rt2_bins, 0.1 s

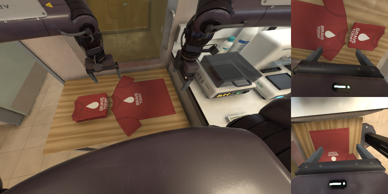R 389 -260 282, 0 0 -100, -100 8 0, 110. L 504 83 257, 0 0 -100, 0 100 0, 110. Base. Camera 121 -19 642, 50 -13 -86, -26 -97 0

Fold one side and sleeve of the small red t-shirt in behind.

0 128 128 126 128 128 128 0 127 128 126 128 128 124 0 128 128 128
